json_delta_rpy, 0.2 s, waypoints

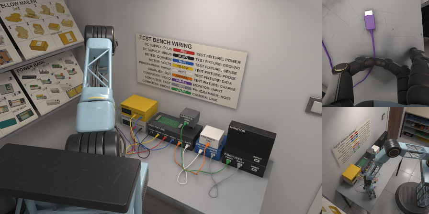R 701 247 12, -3 4 -100, -64 77 5, 0, tips 0 -13 158, 30 100 174, 0 6 161, -30 95 176. Base. Camera -403 -237 975, 85 12 -52, 15 -99 2

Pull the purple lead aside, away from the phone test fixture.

{"arm": {"position": {"x": 0.1, "y": 36.2, "z": -0.4}, "rotation": {"roll": -0.3, "pitch": -0.1, "yaw": 5.1}, "thumb": {"thumb_x": 0.0, "thumb_y": 5.1, "thumb_z": -2.8}, "index": {"index_x": 0.0, "index_y": -1.7, "index_z": -0.1}, "middle": {"middle_x": 0.0, "middle_y": -9.1, "middle_z": -5.8}, "ring": {"ring_x": 0.0, "ring_y": -0.7, "ring_z": 0.3}}}
